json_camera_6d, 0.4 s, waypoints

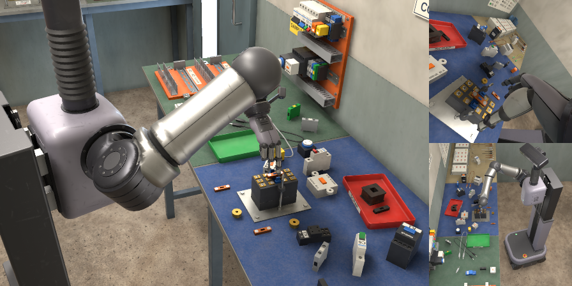R 138 41 1117, 6 81 59, 30 55 -78, 59, tips 12 -10 104, 13 88 104, 6 36 63, -8 34 56. Base. Camera 792, 0 -83 -55
{"arm": {"position": [0.138, 0.041, 1.117], "rotation": [0.952, -0.226, 0.206, 0.299, 0.546, -0.783], "gripper": 0.059, "thumb": [0.012, -0.010, 0.104], "index": [0.013, 0.088, 0.104], "middle": [0.006, 0.036, 0.063], "ring": [-0.008, 0.034, 0.056]}, "base": [0.000, 0.000, 0.000]}

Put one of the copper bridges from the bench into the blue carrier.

{"arm": {"position": [0.136, 0.051, 1.105], "rotation": [0.863, -0.285, 0.418, 0.506, 0.487, -0.712], "gripper": 0.045, "thumb": [0.013, 0.000, 0.102], "index": [0.012, 0.074, 0.097], "middle": [0.006, 0.036, 0.063], "ring": [-0.008, 0.034, 0.056]}, "base": [0.000, 0.000, 0.000]}
